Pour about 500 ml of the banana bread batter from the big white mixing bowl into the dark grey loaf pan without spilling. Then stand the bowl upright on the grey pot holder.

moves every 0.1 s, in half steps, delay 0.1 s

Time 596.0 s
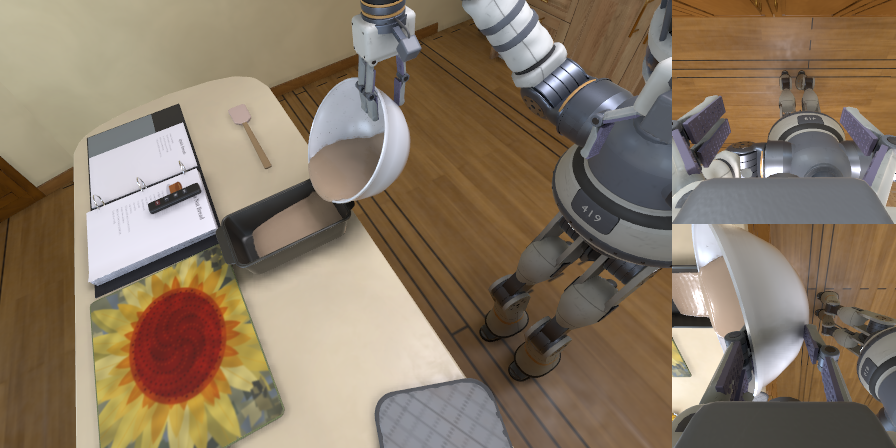C553 R505602391500600500590500543046e547574435 L573591322500600500456500590120e624564289

R485488492507500491500e509484435
R489486492505500495500e519478436
R491486495502500498500e522482447
Re522480461
R496490499
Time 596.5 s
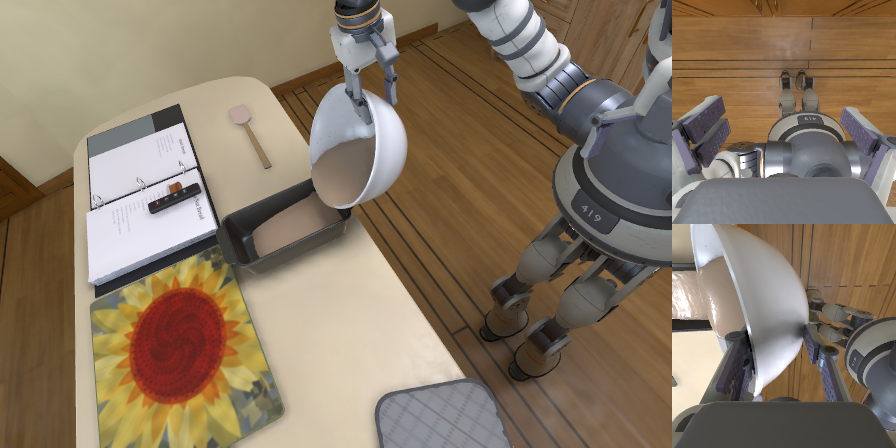C553 R502601389512599506589487543046e548570418 L573591322500600500456500590120e624564289

R500490500
hold
hold
hold
hold
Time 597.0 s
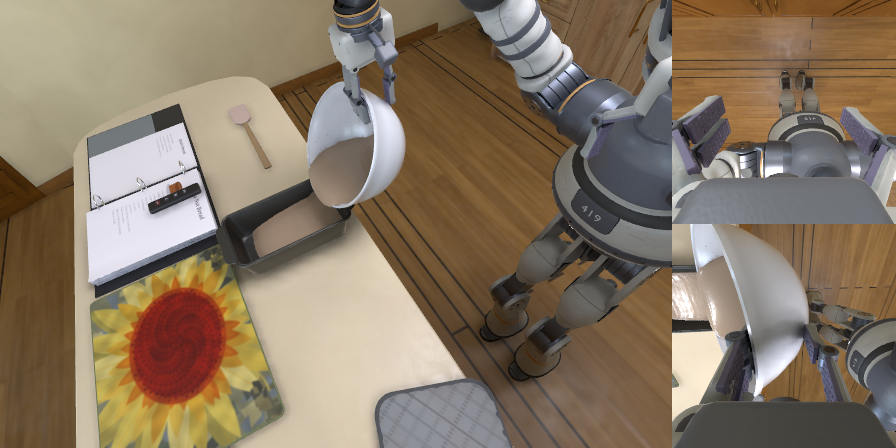C553 R501601389511599506590487543046e549570417 L573591322500600500456500590120e624564289

hold
hold
hold
hold
hold
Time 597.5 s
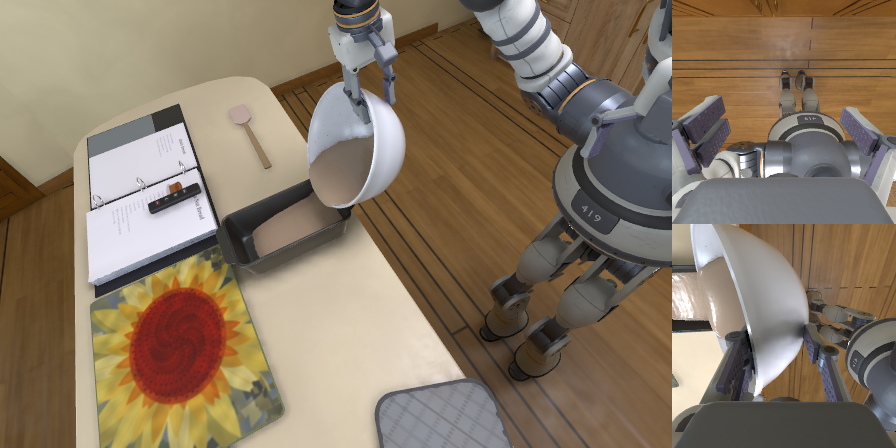C553 R501601389511599506590487543046e549570417 L573591322500600500456500590120e624564289

hold
hold
hold
hold
hold
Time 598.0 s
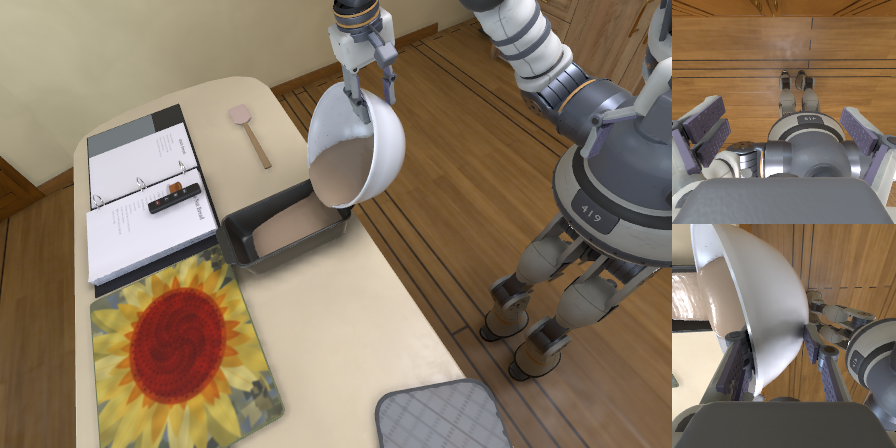C553 R501601389511599506590487543046e549570417 L573591322500600500456500590120e624564289

hold
hold
hold
hold
hold
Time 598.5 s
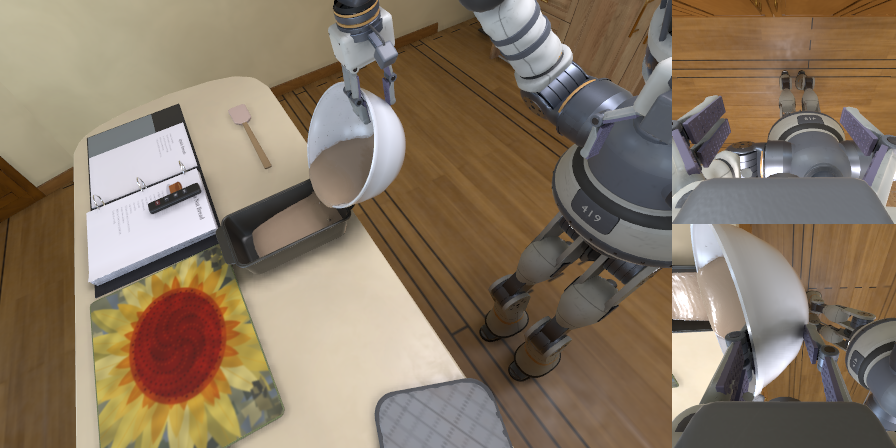C553 R501601389511599506590487543046e549570417 L573591322500600500456500590120e624564289

hold
hold
hold
hold
R498490498
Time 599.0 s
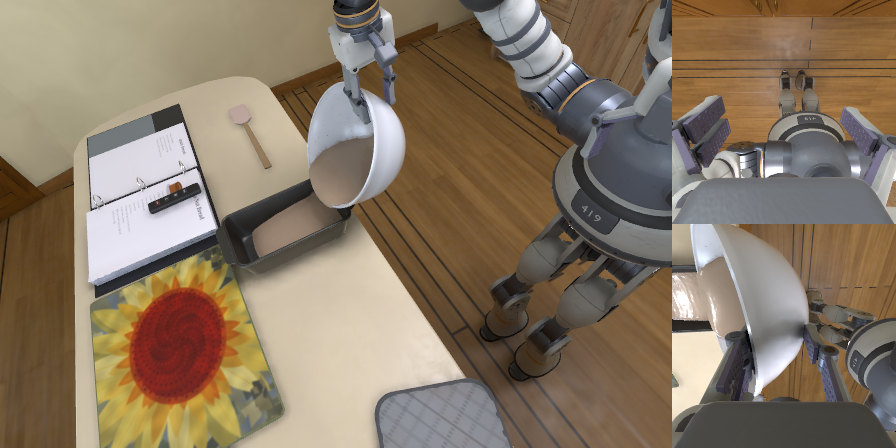C553 R501601389511599506590487543046e549570417 L573591322500600500456500590120e624564289

R497490495495500503500
R493490495495500507500
R489490492495500509500
R483492491494500513500
R481496489494500513505
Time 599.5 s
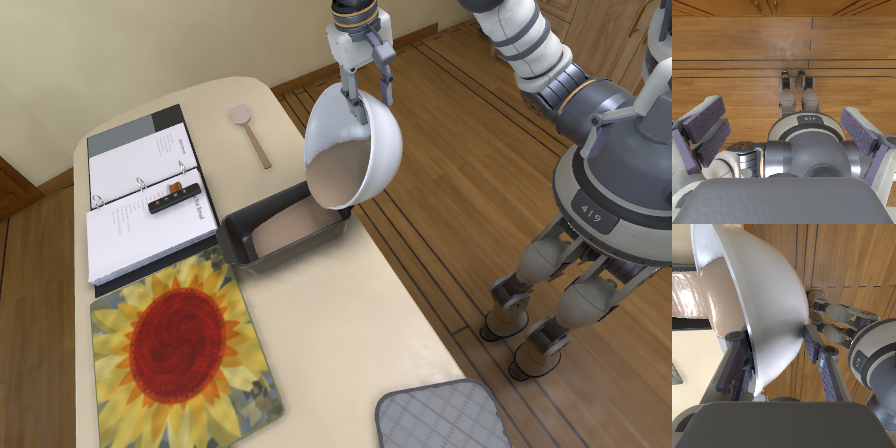C553 R500600388508600504590491543046e549570417 L573591322500600500456500590120e624564289

R481498491491500517500
R487498494491500517500
R491498495491500517500
R493498495492500515500
R493498495492500513500
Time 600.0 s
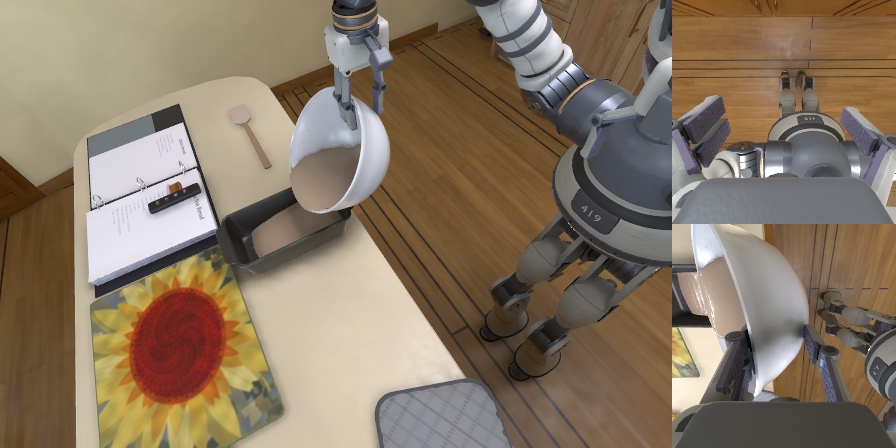C553 R496602387499600500590501543045e550569420 L573591322500600500456500590120e624564289

R494498497492500513492
R498498500494500515500
R498498500494500515500e512498542
R500496500492500515490e501504549
R498496498492500515490e494512552
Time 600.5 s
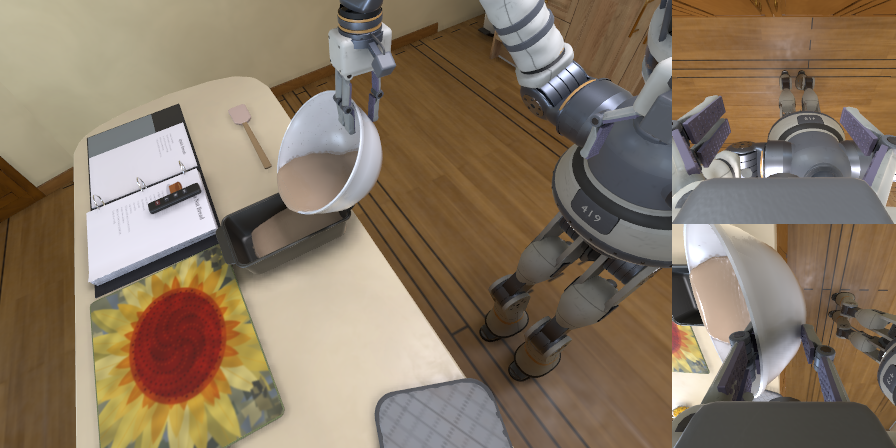C553 R495604386491600497590510543040e553567425 L573591322500600500456500590120e624564289

R496494497491498517504
R498494498492498515500e503506537
hold
R500502500495500505500
hold
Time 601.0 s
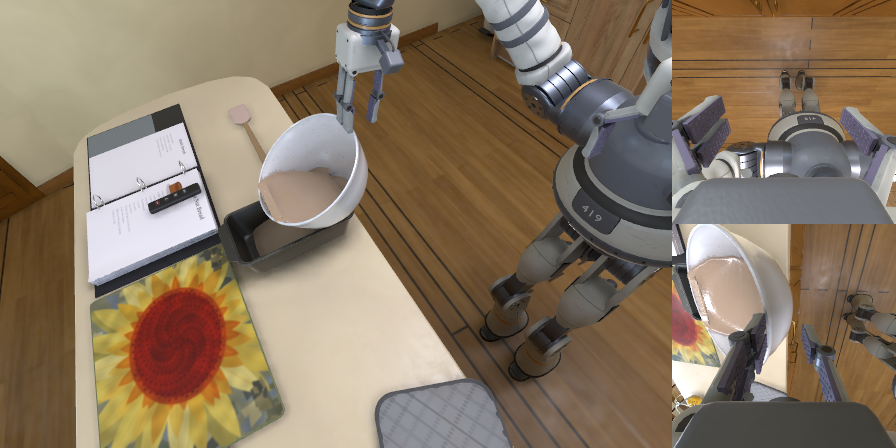C553 R494604385481598492588520542041e552569433 L573591322499600500456500590120e624564289

hold
hold
R500500500 L500500500
hold
hold
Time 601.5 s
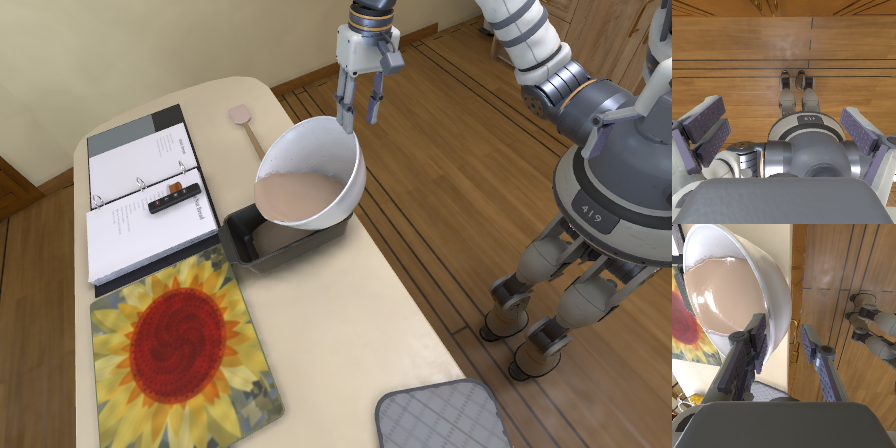C553 R494604385480598491588522542041e552569435 L573591322500600500456500590120e624564289

hold
hold
hold
hold
hold
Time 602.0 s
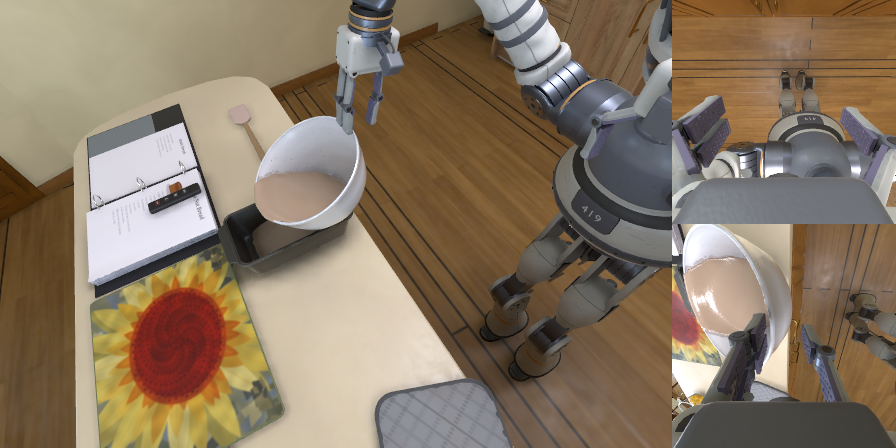C553 R494604385481598491588522542041e552569435 L573591322500600500456500590120e624564289

R500502500500500502540e497504508
R498506500497500504540e493510517
R496516499497500508540e490516529
R494522497494502511540e491520537
R495528495491502517535e493522546
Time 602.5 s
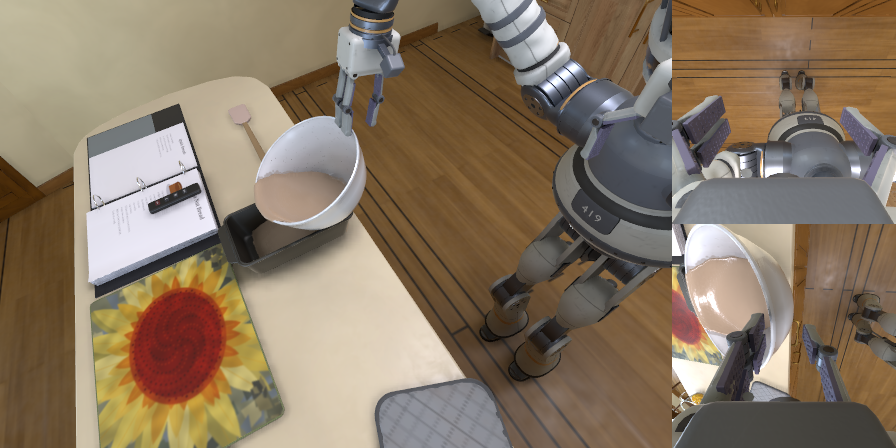C553 R493607385477597489587525542063e550572439 L573591322500600500456500590120e624564289

R493532495491502519500e495526550
R493534495491500521500e496528552
R493534495489500521500e493530548
R493536495489500521500e493532546
R493536495489502521500e492534541
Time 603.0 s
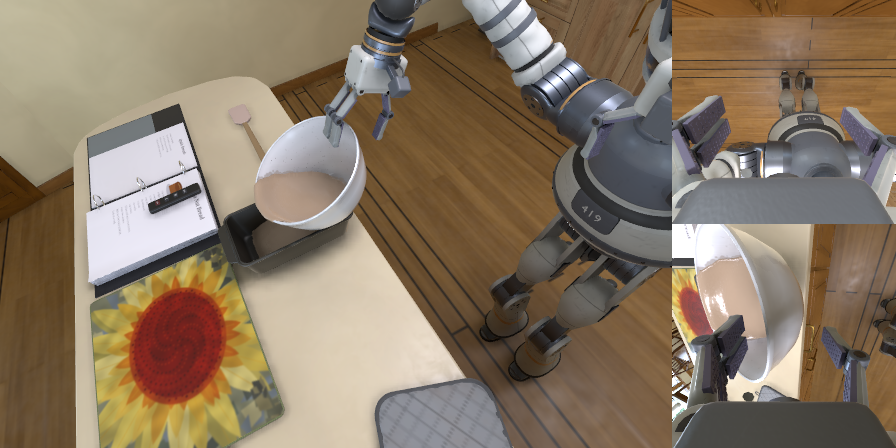C553 R492614384461591482582542538087e549579450 L573591322499600500456500590120e624564289

R493532495491502519500e493530533
R495526495492500515489e492528527
R496518497495500509500e493522519
R498512498497500506500e494518515
hold
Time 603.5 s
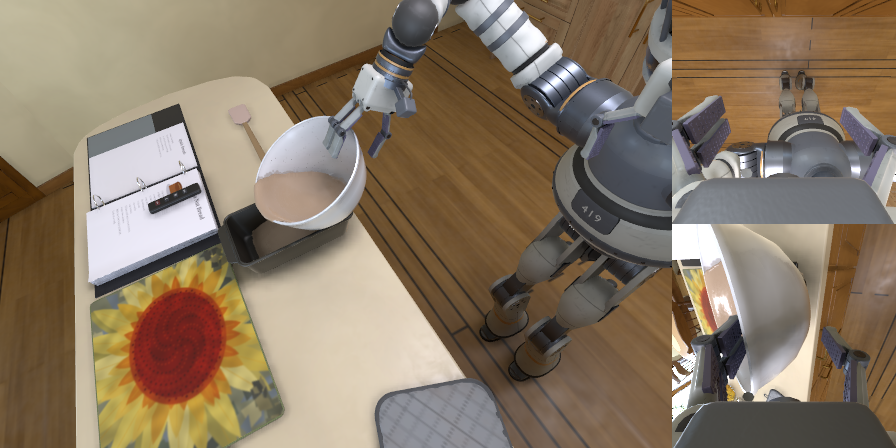C553 R490621383450584477576555535087e547585456 L573591322499600500456500590120e624564289

R500502500500500502500
hold
hold
hold
hold
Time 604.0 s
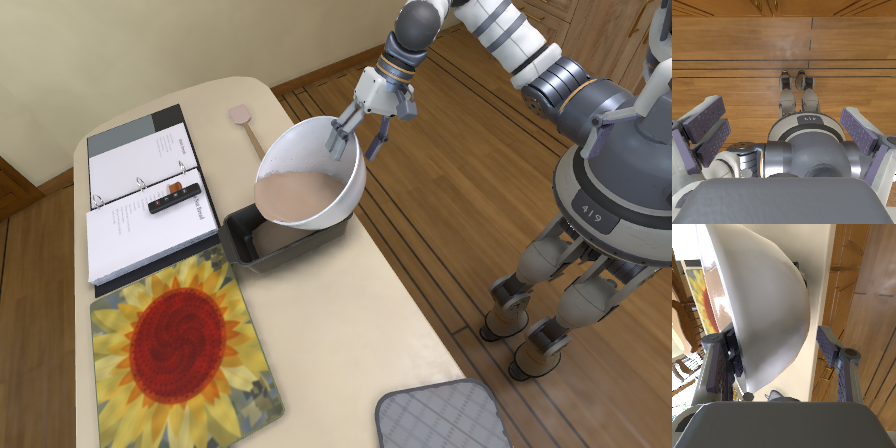C553 R490622383449583477575556534076e547585457 L573591322500600500456500590120e624564289

hold
hold
hold
R498500500
hold
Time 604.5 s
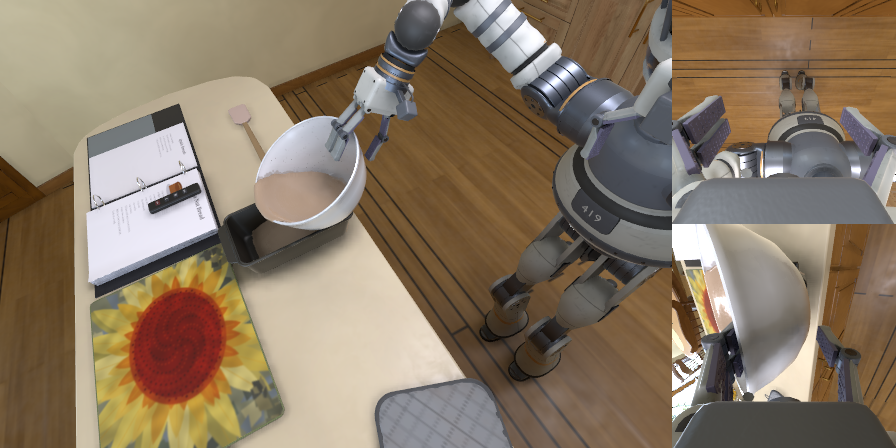C553 R490621383449583477575556534076e547585457 L573591322500600500456500590120e624564289

hold
hold
R502500500500500500493
R502500502500500500470e495508503
hold
